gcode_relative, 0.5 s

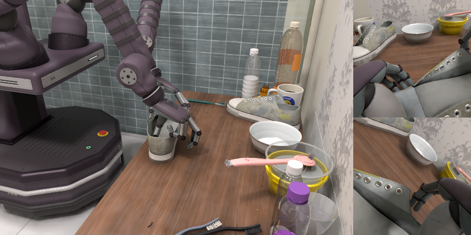R 649 -238 43, 1 -5 -100, 97 23 0, 81, tips 16 -8 139, 23 87 141, 7 87 140, -8 32 70, -22 32 63. L 568 -68 34, 12 -49 -87, -97 -23 0, 96, tips 15 13 140, 21 -98 140, 4 -97 141, -13 -92 136, -28 -94 121. Camera 879 -965 521, -26 85 -46, 96 29 0

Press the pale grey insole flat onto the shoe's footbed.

T1 G91 G1 X7.4 Y-0.8 Z17.7 A0.0 B0.0 C0.0 S79.6
T1 M100 (thumb) -1.7 5.9 0.4
T2 G91 G1 X0.1 Y0.0 Z0.0 A0.0 B0.0 C0.0 S102.8
T2 M100 (thumb) -1.2 19.8 -2.3
T2 M100 (index) 0.5 -15.3 -0.1
T2 M100 (middle) 0.7 -8.0 0.3
T2 M100 (ring) -0.2 -6.3 0.0
T2 M100 (little) 0.1 -3.5 0.0
